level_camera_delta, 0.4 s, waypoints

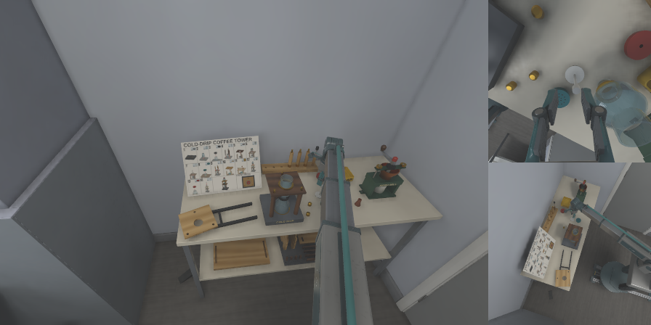R 407 802 816, 0 100 -1, 69 1 73, 34. Camera 921, 0 64 77, 100 0 0

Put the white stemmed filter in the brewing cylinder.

R514511503500500500500
